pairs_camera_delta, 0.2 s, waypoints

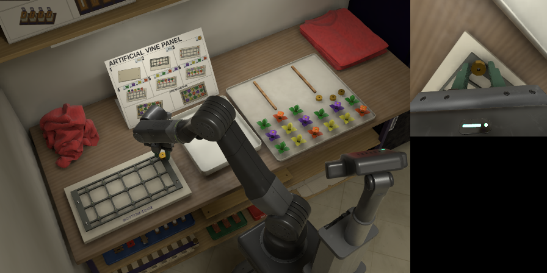R -165 72 1822, 5 61 79, 95 20 -22, 35. Base. Camera 1520, -5 -61 -79

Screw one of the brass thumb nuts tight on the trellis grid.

position x=+0 y=-1 z=+0 rotation rx=-1.5 ry=-17.1 rz=-22.1 | base forward=+0 left=+0 turn_left=+0.0
